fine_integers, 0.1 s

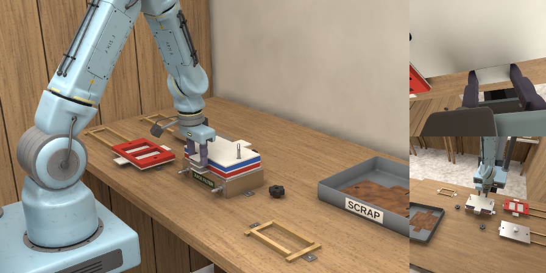R 447 81 86, 1 0 -100, 1 -100 0, 43. Base. Camera -273 -1059 634, 52 78 -35, 82 -57 -5
44658,8068,8569,-31406,-105,-206,4263,0,0,0

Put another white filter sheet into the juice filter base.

44648,8050,8491,-31407,-104,-207,5280,-1,-5,0
